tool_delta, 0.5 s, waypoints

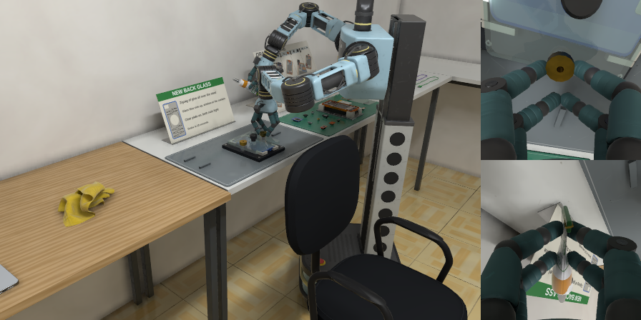R 56 533 1878, -46 88 -10, 29 4 -96, 0, tips 19 -4 129, 19 10 129, -19 13 129, -19 -11 130. L 97 632 1611, 0 100 0, -88 0 48, 21, tips 19 18 131, 19 -19 131, -19 -7 127, -19 7 127. Base. Camera 685, 0 43 90, 100 0 0

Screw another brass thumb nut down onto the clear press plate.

R499500500500500500500t500509496i501485493m501481491r500519491 L516482502499500658486t500495498i500512496m500498501r500502501 B500500500
